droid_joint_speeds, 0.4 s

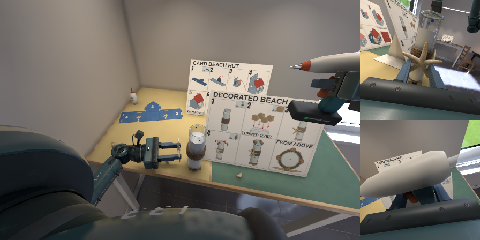R joints 62 43 -41 125 39 -81 -136, 539 -154 392, 87 24 -43, 26 -96 0, 55. L joints -17 19 10 105 -70 64 -89, 386 184 105, 50 -87 -1, -87 -50 1, 40. Torso joints 473. Base. Camera 104 37 566, 65 32 -69, 44 -90 0

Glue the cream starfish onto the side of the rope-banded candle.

[0.00, 0.00, 0.00, 0.00, 0.00, 0.00, 0.00, 0.52, 0.10, -0.02, -0.14, -0.02, -0.12, -0.07, 0.07, 0.70, 0.000, 0.000, 0.000, 0.000]
